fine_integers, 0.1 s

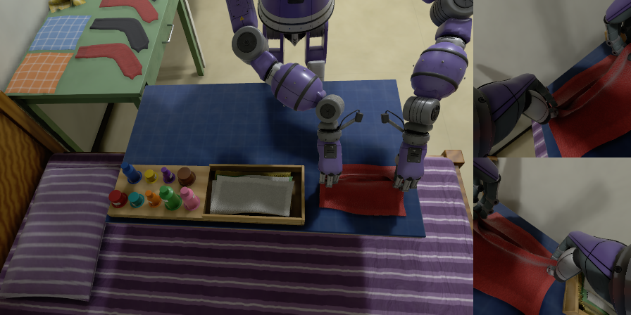R 579 107 56, 5 0 -100, 100 0 5, 1, tips 15 43 122, 18 59 125, 4 60 125, -13 54 122. L 589 295 56, 4 0 -100, -99 10 -4, 1, tips 17 -42 122, 20 -59 125, 4 -58 125, -13 -53 122. Base. Camera 1058 -15 992, -50 -16 -85, -8 99 -13
57931,10745,5580,21961,22036,524,134,1532,4336,12156,1773,5944,12511,434,5996,12494,-1268,5408,12190,58884,29510,5560,-20855,23046,-459,124,1657,-4240,12221,2047,-5903,12543,438,-5824,12467,-1264,-5321,12188,0,0,0

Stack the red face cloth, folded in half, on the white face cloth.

57887,10776,6010,21973,22042,486,0,1888,6516,11015,1939,4032,11725,426,5164,12154,-1263,5450,12175,58884,29400,5988,-20854,23066,-527,0,1938,-6738,10922,1975,-3957,11730,483,-4957,12056,-1263,-5338,12109,0,-10,0
